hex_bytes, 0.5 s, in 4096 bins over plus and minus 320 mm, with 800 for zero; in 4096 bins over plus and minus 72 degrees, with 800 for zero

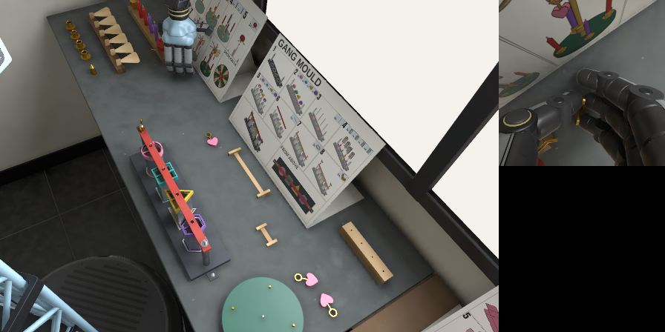R -169 874 999, -1 99 -13, -10 -13 -99, 0, tips 0 -11 175, 30 3 176, 0 12 178, -30 6 177. Camera 905, 5 82 57, 100 -6 0

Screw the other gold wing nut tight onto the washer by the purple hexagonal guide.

801812793800800800FFF800800800800800800800800800800800800
